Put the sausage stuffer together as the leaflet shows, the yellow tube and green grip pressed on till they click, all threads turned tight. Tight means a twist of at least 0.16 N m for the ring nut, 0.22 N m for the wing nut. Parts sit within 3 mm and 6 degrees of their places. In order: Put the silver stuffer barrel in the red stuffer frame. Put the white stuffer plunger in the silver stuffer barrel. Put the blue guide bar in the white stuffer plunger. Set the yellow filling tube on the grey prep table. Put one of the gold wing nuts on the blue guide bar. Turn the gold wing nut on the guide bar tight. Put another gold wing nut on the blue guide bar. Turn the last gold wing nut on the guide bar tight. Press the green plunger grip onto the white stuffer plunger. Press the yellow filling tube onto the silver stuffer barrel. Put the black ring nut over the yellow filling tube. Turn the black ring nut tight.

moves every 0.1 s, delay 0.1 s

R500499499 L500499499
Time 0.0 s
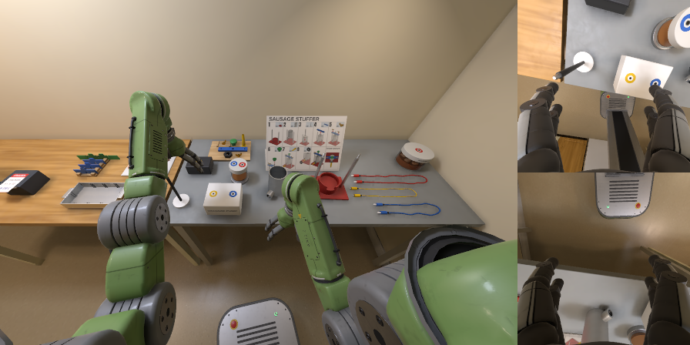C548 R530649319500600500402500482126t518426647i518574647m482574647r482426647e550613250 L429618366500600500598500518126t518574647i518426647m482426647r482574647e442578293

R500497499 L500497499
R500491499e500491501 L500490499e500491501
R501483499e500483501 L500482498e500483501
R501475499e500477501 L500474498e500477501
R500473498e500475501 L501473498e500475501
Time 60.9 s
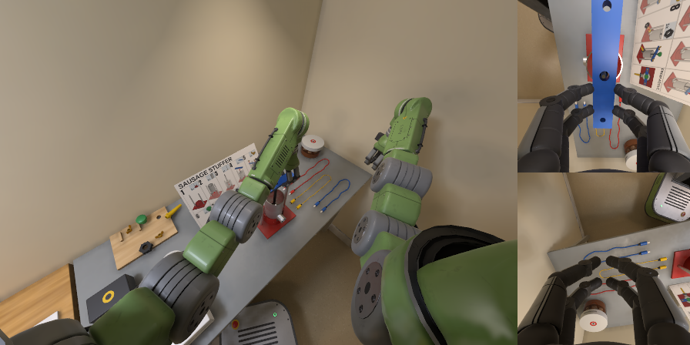C548 R630632385500600500412500452006t518489646i518511647m482511646r482489646e589579319 L528630364500600499438501579026t518521646i518479646m482478646r482521646e489588300

L498504498
L498504498
L499504498
L499504498
L499504498501500500500
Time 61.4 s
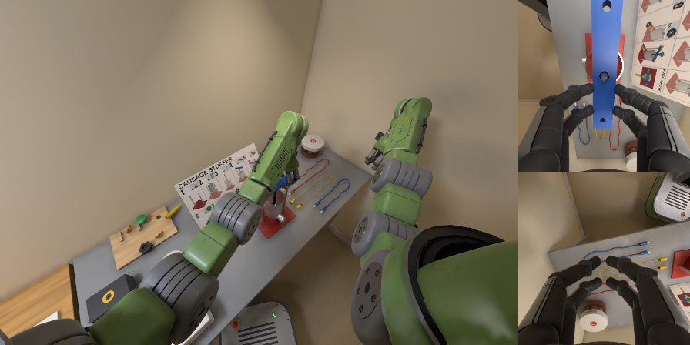C548 R630632385500600500412500452006t518489646i518511647m482511646r482489646e589579319 L528633364500600499438501579026t518521646i518479646m482478646r482521646e489589300

L498504498
L499505498
L498505498
L499504498
L499504498
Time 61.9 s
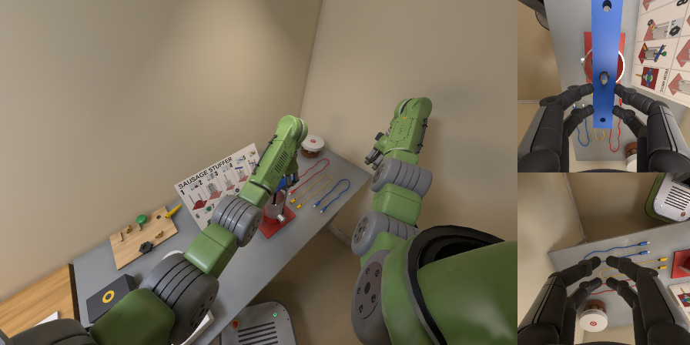C548 R630632385500600500412500452006t518489646i518511647m482511646r482489646e589579319 L528636364500600500439500579026t518521646i518479646m482478646r482521646e489592300

L498504498
L498504497
L499504498
L499505498
L499504498
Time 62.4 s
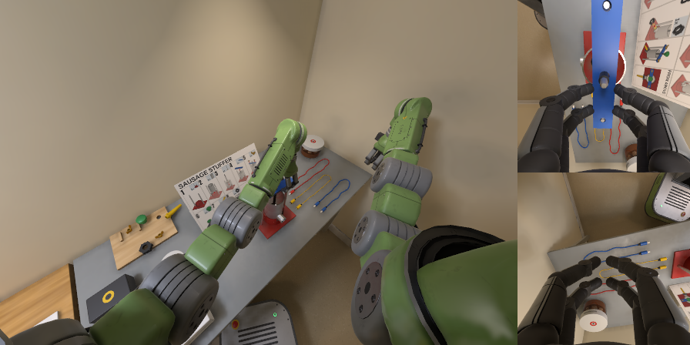C548 R630632385500600500412500452006t518489646i518511647m482511646r482489646e589579319 L528639364500600500438500579026t518521646i518479646m482478646r482521646e489593299

L498504497
L498504497
L498503498
L499501498
hold
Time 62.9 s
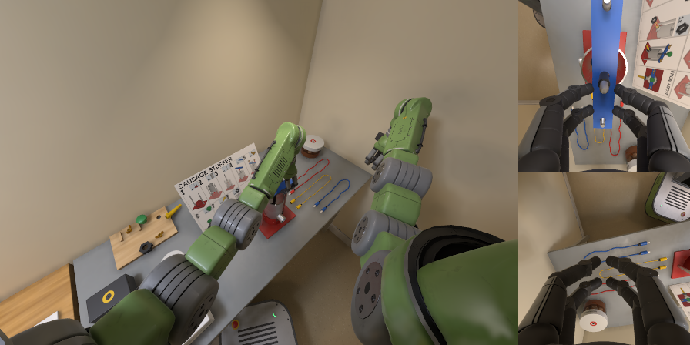C548 R630632385500600500412500452006t518489646i518511647m482511646r482489646e589579319 L528642364500600500438500579026t518521646i518479646m482478646r482521646e489595299

hold
L498500498t500492497i500513496m500512496r500488496
L498498498t500501500i500501500m500501500r500499500
L498498498i500499500m500499500r500501500
L498498498t500501500i500499500m500499500r500501500
Lt500501500i500498500m500498500r500501500
L498497498t500502500i500498500m500498500r500502500
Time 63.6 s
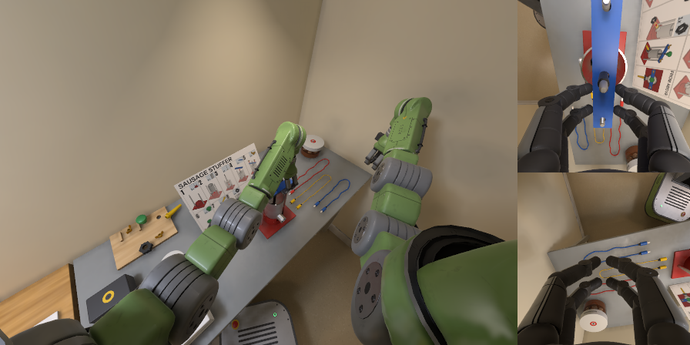C548 R630632385500600500412500452006t518489646i518511647m482511646r482489646e589579319 L528641364500600500438500579031t518523646i518476647m482476646r482523646e489595299

L499489498t500503500i500497500m500497500r500503500
L499479498r500503500
L499469498t500502500i500498500m500498500r500503500
L498464498500499500500t500502500
L494466496500496499500i500499500m500499500
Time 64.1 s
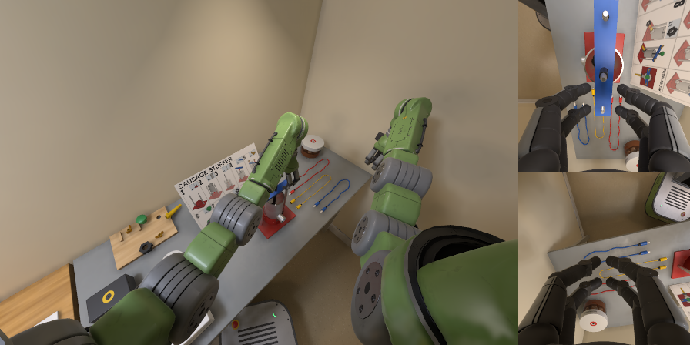C548 R630632385500600500412500452006t518489646i518511647m482511646r482489646e589579319 L528632365500600500438500579037t518527646i518473647m482473647r482527646e489590300

L488471494500491499500t500498500i500503500m500503500r500497500
L479479491500483500500t500496500i500505500m500505500r500495500
L470486488500475500500t500496500i500505500
L459493485500469500500t500496500i500505500m500505500r500496500
L451500482500466500500t500496500i500504500m500505500r500496500
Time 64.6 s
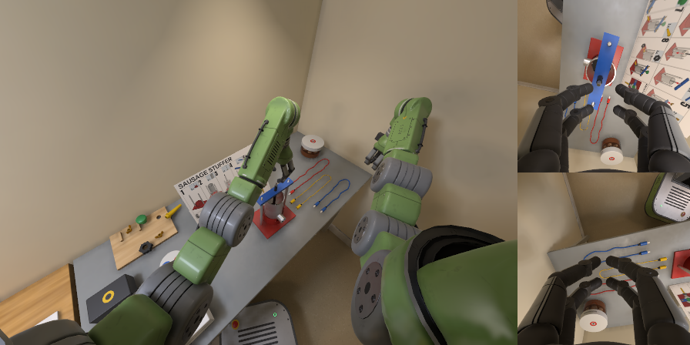C548 R630632385500600500412500452006t518489646i518511647m482511646r482489646e589579319 L518620361501600501418500557030t518524646i518477647m482477647r482523646e484586297

L443508481499467500500t500498500i500501500m500501500r500499500
L437514480499469501500t500496499i500507498m500507498r500493498
L434518481499472502500t500499500i500501500m500501500r500499500
L434520482499475502500t500496499i500507498m500507498r500494498
L434521482499478502500t500490497i500514495m500514495r500486495
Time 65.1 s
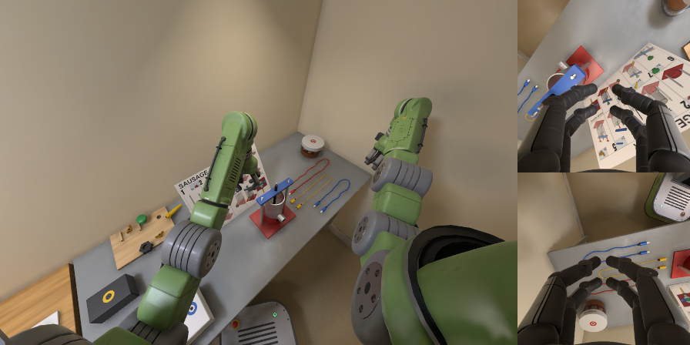C548 R630632385500600500412500452006t518489646i518511647m482511646r482489646e590579320 L487626352500600502400500505021t518519646i518483646m482483646r482518646e467591284

L434522482499479503500t500499500i500502500m500502500r500499500
Re500500501 L434524483499480503500t500504501i500493502m500493502r500506502e476511478
L434524483500482503500t500506502i500490503
L435525484500483502500m500494502r500505502
L435526485500485502500
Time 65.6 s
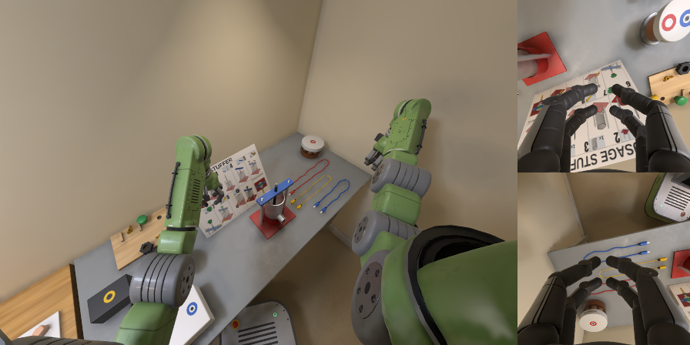C548 R630633385500600500412500452006t518489646i518511647m482511646r482489646e590580320 L453639344497600501405497469020t518519646i518482646m482482646r482518646e453601271

L434526487500487501500
L435526488500488501500e482515495
L435526489500489501500e481512497
Re500495500 L436526490500491501500
L435527491501492500500
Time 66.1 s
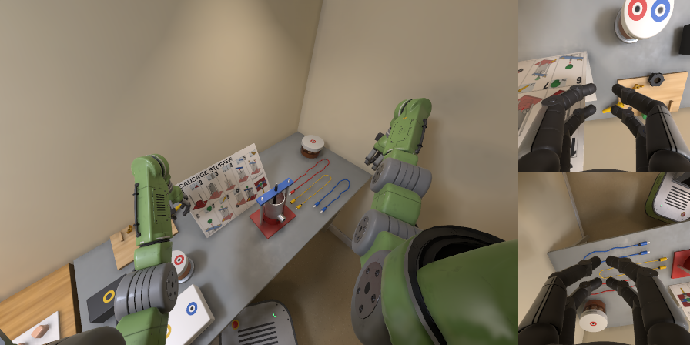C548 R630632385500600500412500452006t518489646i518511647m482511646r482489646e590579320 L419652339496600500415497448022t518519646i518481646m482481647r482519647e443609267

L435527492501493500500
L435528493500494500500
L436527494500495500500
L438527495501497499500
L442525496501498499500
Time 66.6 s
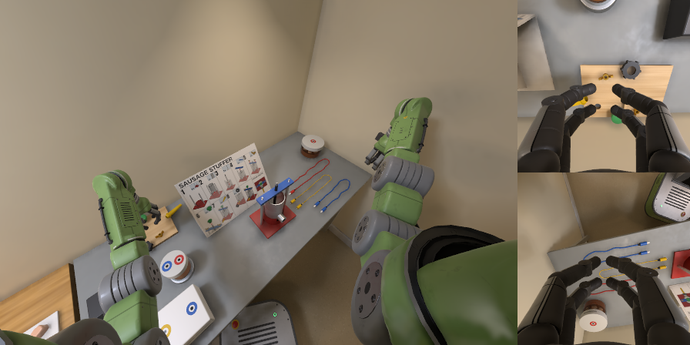C548 R630631385500600500412500452006t518489646i518511647m482511646r482489646e590578320 L385666335498600499421498439022t518519646i518481646m482481647r482519647e430614271

L451521497501498499500
L461517498
L470513498
L478509498500500500500
L489504499
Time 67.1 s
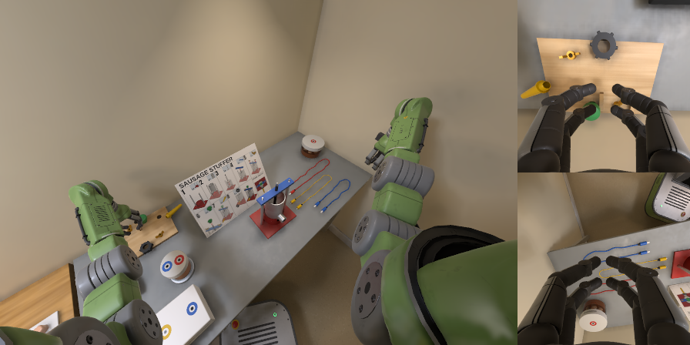C548 R631631385500600500412500452006t518489646i518511647m482511646r482489646e590578319 L364676334501600499423500437022t518519646i518481646m482481647r482519647e416612276

L496501500
hold
L501499499
hold
L501499499t500503501i500496501m500497500r500503500
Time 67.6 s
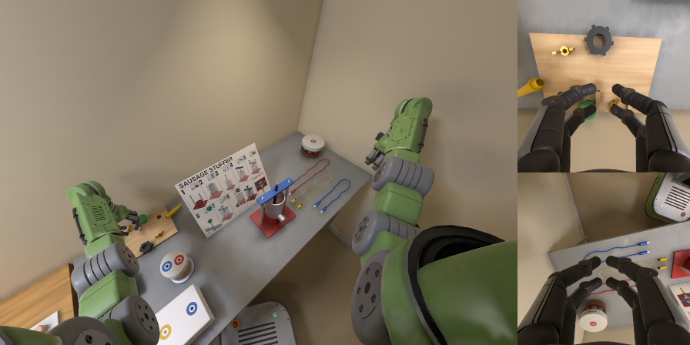C548 R631631385500600500412500452006t518489646i518511647m482511646r482489646e590578319 L362677334501600499423500437022t518519646i518481646m482481647r482519647e413611278

L504499503500504501500t500506501i500494501m500494500r500506500
L509499506500509501500t500505500
L514498510500514501500i500497500
L519498514500519501500
L524498517499524501500
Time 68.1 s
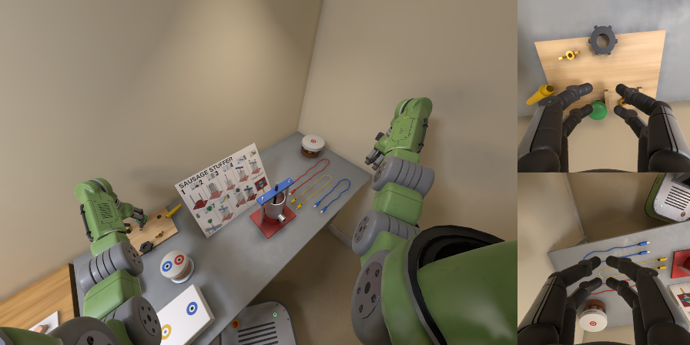C548 R631631385500600500412500452006t518489646i518511647m482511646r482489646e590578319 L366677338499600499414499449033t518525647i518476647m482475647r482525647e416612278

L528499521498528502500
L531499525498531502500
L533500527498533502500
L531500525498532501500
L527501523498529501500
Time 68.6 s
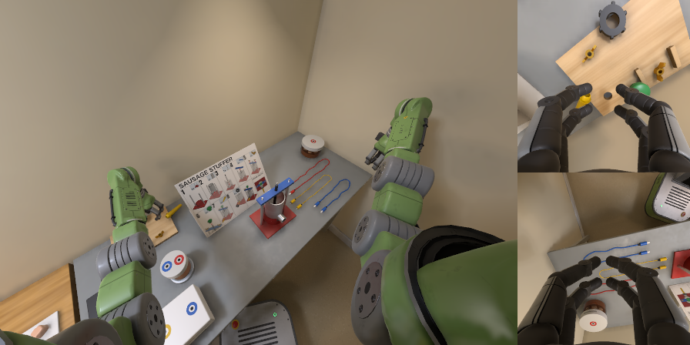C548 R630631385500600500412500452006t518489646i518511647m482511646r482489646e590578319 L382677351494600497400494502033t518525646i518475647m482475647r482525647e423610284

L521501519499523501500
L517501515499518501500
L512501510499514500500
L508501507499510500500
L504500503500505500500
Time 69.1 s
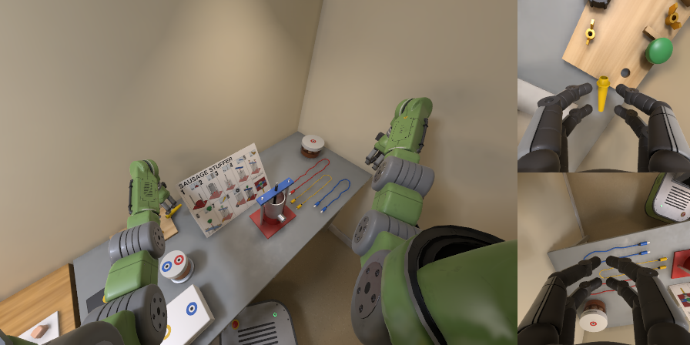C548 R630631385500600500412500452006t518489646i518511647m482511646r482489646e590578319 L392677360492600496408494538033t518525646i518475647m482475647r482525647e427608291

hold
hold
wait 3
L500500499
hold
hold
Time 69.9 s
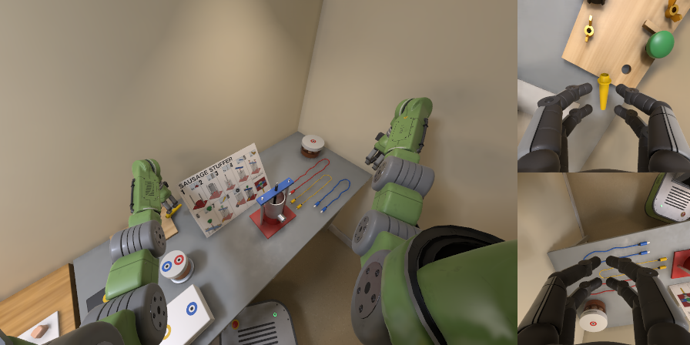C548 R630631385500600500412500452006t518489646i518511647m482511646r482489646e590578319 L393678361491600497409493541033t518525646i518475647m482475647r482525647e428607292

hold
L499507498
L498515498500499500500
L497522497
L496525497
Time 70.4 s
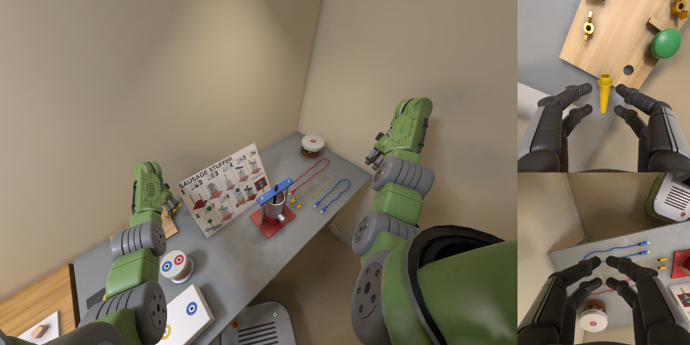C548 R630631385500600500412500452006t518489646i518511647m482511646r482489646e590578319 L392682361491600496408493540033t518525646i518475647m482475647r482525647e428608292

L497523497
L498518497
L499514498
L499512497t500498500i500504500m500504500r500497500
L499506498t500492500i500509500m500509500r500491500
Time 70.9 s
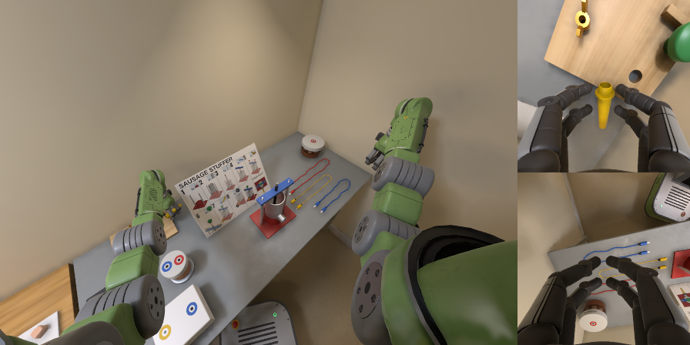C548 R631631385500600500412500452006t518489646i518511647m482511646r482489646e590578319 L391693360491600496408494540033t518525646i518475647m482475647r482525647e427611293

Lt500488500i500512500m500512500r500488500
L499499499t500498500i500504499m500504499r500497499
Lt500493497i500513495m500512495r500488495
Lt500487494i500521490m500521490r500479490
Lt500483492i500525488m500526488r500474488
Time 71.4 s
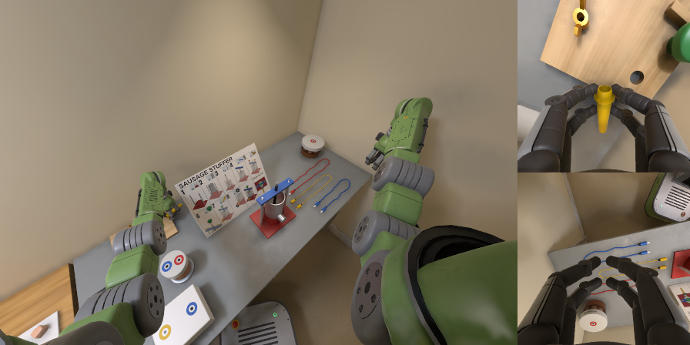C548 R630631385500600500412500452006t518489646i518511647m482511646r482489646e590578319 L391694360491600496408494540014t518516646i518486646m482484646r482517646e426611294

Li500522489
Lt500488495i500518492m500521491r500478491
Lt500491497i500514494m500517493r500482493
hold
L500498498
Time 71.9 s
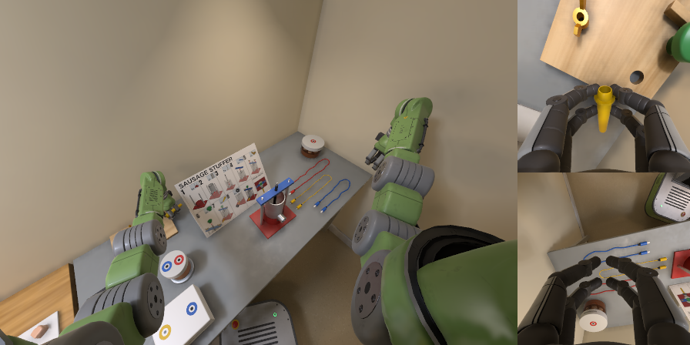C548 R631631385500600500412500452006t518489646i518511647m482511646r482489646e590578319 L391694360491600496408493540012t518515645i518488645m482485646r482516646e426611294

L500490498t500490496
Re500500502 L500481498e500493499
L501473493500500499500
L501468486501500498500
L503466476502501496500t500489496i500515494m500518493r500480492
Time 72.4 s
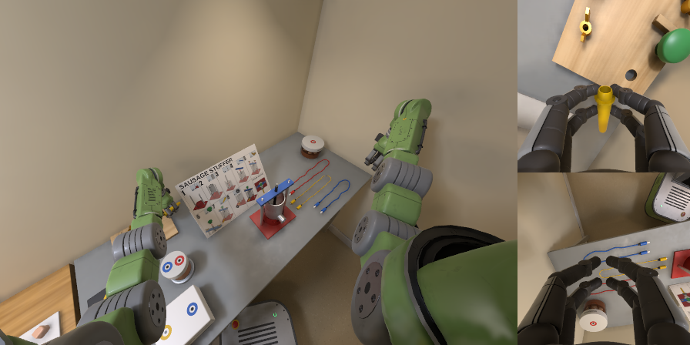C548 R631633385500600500412500452006t518489646i518511647m482511646r482489646e590579319 L392686359492600497408494540012t518515646i518488645m482485646r482516646e427611291

L504464468502502494500t500487494i500517492m500520491r500478490
L507466464501504494500t500486494i500520491m500523490r500475489
L510469463500506495500t500485493i500521490m500524488r500474488
L517475465498509498500
L524479468495513501500r500475488
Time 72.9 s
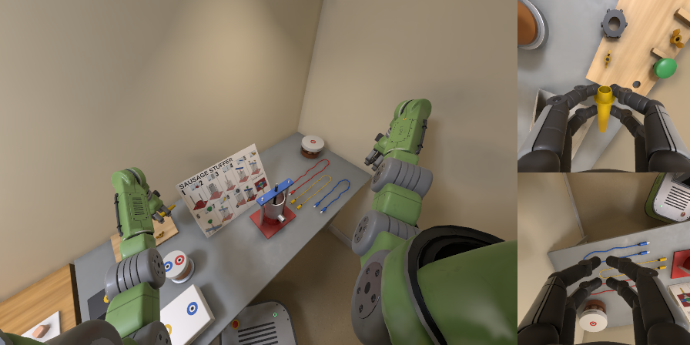C548 R631632385500600500412500452006t518489646i518511647m482511646r482489646e590579320 L396669343499600500411499546011t519514645i518487645m482485646r482516646e431613275

L534484472491519504500
L542488475488523506500
L545493478486525506500
L546498482485526505500
L547505485487528502500e519498495
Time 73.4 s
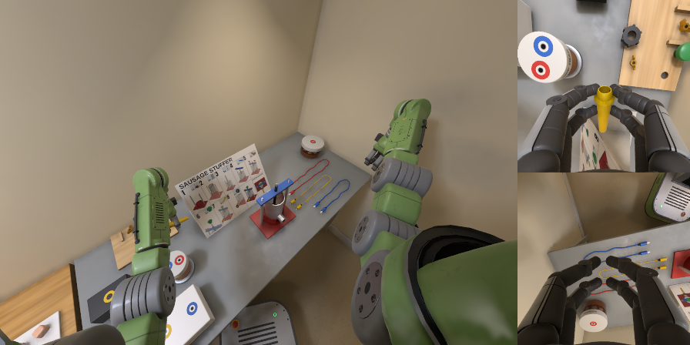C548 R630633385500600500412500452006t518489646i518511647m482511646r482489646e590579320 L415662329487598485434503575011t519514645i518487645m482485646r482516646e442609264

L548512486489529498500e516507494
L548517487492530494500e514509492
L548521488494531490500e511508490
L547525489497531488500
L546527490499530487500
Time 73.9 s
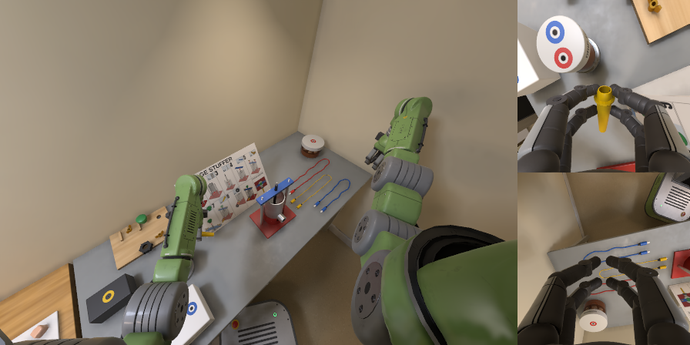C548 R630631385500600500412500452006t518489646i518511647m482511646r482489646e590578320 L441668323484596479485519597011t519514645i518487645m482485646r482516646e451610259

L544528491501530486500
L542529493503529485500
L538528494505526486500
L533526494506523487500
L526521495506518489500
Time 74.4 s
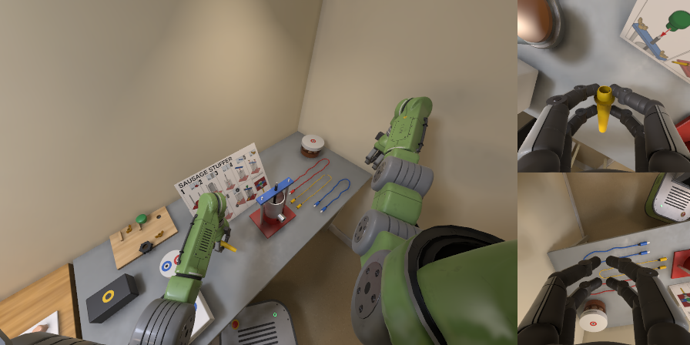C548 R630631385500600500412500452006t518489646i518511647m482511646r482489646e590578320 L464683319498599487539513591011t519514645i518487645m482485646r482516646e453618251

L521516497505514491500
L515512497504511494500
L511509498504509495500t500489496i500517493m500521491r500478490
L506506498t500490496i500515494m500518492r500480491
Lt500491497i500513495m500517493r500482492
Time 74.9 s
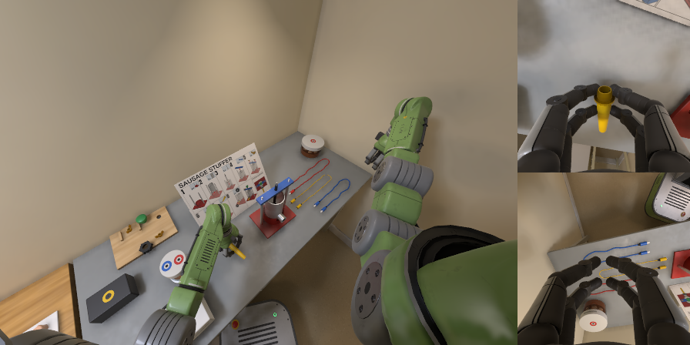C548 R630631385500600500412500452006t518489646i518511647m482511646r482489646e590578320 L474691318508600494560500580011t519515645i518487645m482485646r482516646e453623247

hold
hold
L499500499
L498502500500500499500
L497504500499499499500
L497505500
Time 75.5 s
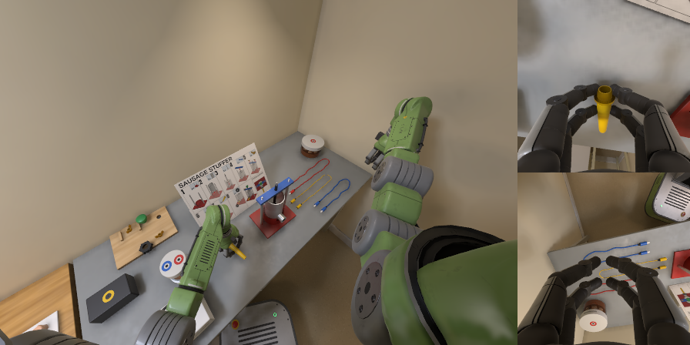C548 R630631385500600500412500452006t518489646i518511647m482511646r482489646e590578320 L474692318509599494560500580012t519515646i518487645m482485646r482516646e453623246

L499506499
L499506499
L499505499
L500504499
L500503499
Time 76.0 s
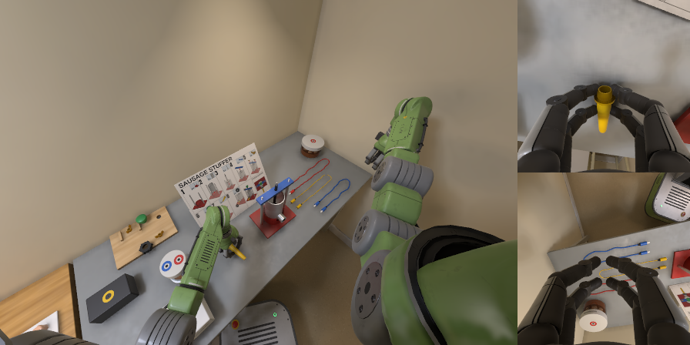C548 R630631385500600500412500452006t518489646i518511647m482511646r482489646e590578320 L473695319509599493559500581012t519515646i518487645m482485646r482516646e453624247

L499503499
L499503498
L499502498
hold
hold
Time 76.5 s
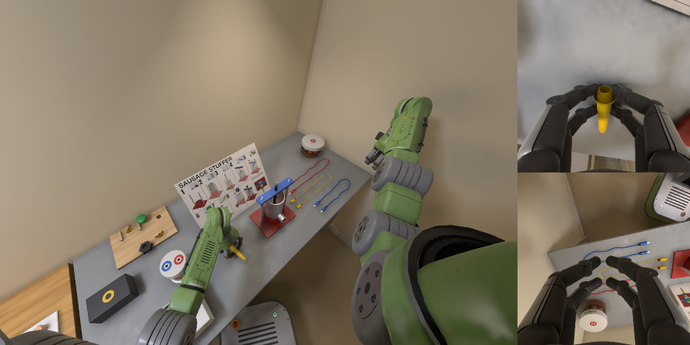C548 R630631385500600500412500452006t518489646i518511647m482511646r482489646e590578320 L473697319509599493559500581012t519515646i518487645m482485646r482516646e453625247

Lt500494498i500509497m500511496r500487496
L500498499t500499499i500502499m500503499r500497499
Lt500501500i500499500m500499500r500501500
Lt500501500i500499500m500499500r500501500
Lt500502500i500498500m500498500r500501500
L499498499t500502500i500498500m500498500r500502500
L499490499t500506500i500492500m500494500r500506500
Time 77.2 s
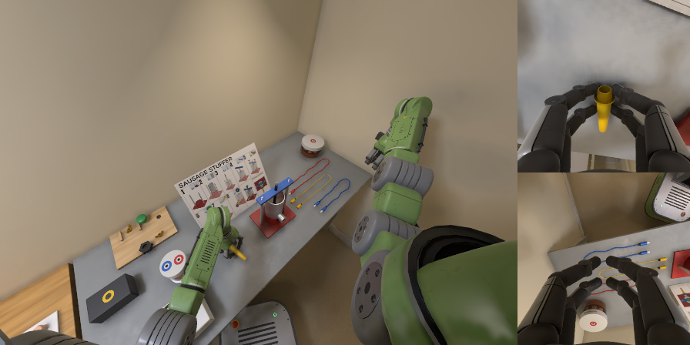C548 R630631385500600500412500452006t518489646i518511647m482511646r482489646e590578320 L474696319509599493559500581016t519517646i518485646m482482646r482518646e453625247

L499482499t500506500i500492500
L497476500500498500500m500495500
L494474501500495500500
L487472503499489500500
L479470506498483501500t500499500i500501500m500502500r500497500
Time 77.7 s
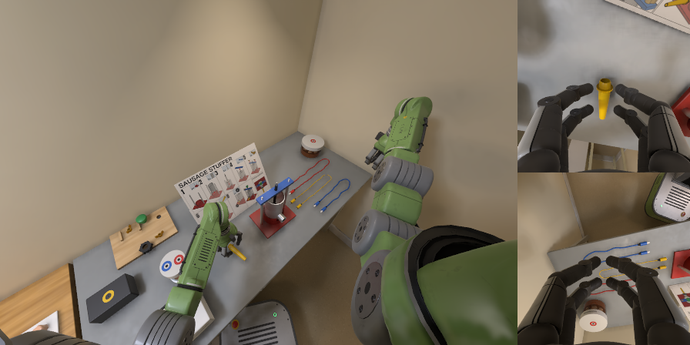C548 R630631385500600500412500452006t518489646i518511647m482511646r482489646e590578320 L472687319509599494556500583031t519524646i518477646m482476646r482524646e453622247

L471468509497476502500t500496500i500503500m500504500r500495500
L465465512497469503500
L457464514497463504500t500497500i500503500m500503500
L450464515496458504500t500491497i500514496m500514495r500486495
L444468516496454505500t500500501i500500501m500501500r500499500
